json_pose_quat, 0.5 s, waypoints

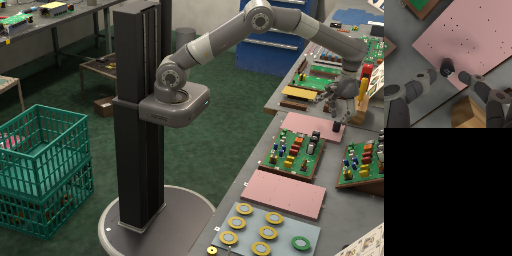R 680 271 82, -1 0 -100, -72 70 1, 37, tips 0 -32 176, 30 125 157, 0 29 178, -30 119 162. Base. Camera 777 -1396 881, -36 79 -49, 90 43 3
{"arm": {"position": [0.680, 0.271, 0.082], "rotation": [0.003, 0.389, -0.921, -0.003], "gripper": 0.037, "thumb": [0.000, -0.032, 0.176], "index": [0.030, 0.125, 0.157], "middle": [0.000, 0.029, 0.178], "ring": [-0.030, 0.119, 0.162]}, "base": [0.000, 0.000, 0.000]}

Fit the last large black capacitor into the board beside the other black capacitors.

{"arm": {"position": [0.680, 0.270, 0.057], "rotation": [0.003, 0.388, -0.922, -0.004], "ring": [-0.030, 0.124, 0.157]}}
